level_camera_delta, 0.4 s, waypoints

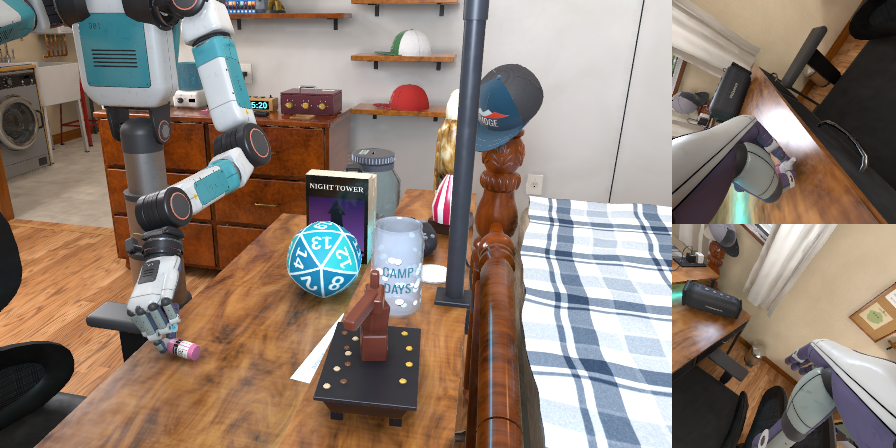R -597 45 793, 0 100 0, -25 0 -97, 93, tips 15 -10 122, 21 103 119, 4 105 123, -13 105 119, -28 101 98. L -279 497 798, 30 95 -8, 28 0 96, 0, tips 14 -36 122, 16 -58 121, 7 -34 82, -8 -30 74, -17 -31 65. Camera 515, 0 34 94, 100 0 0

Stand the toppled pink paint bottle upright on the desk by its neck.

R500500500 L511459513509499525500t502491498i501504499m500502494r500502494l501500496
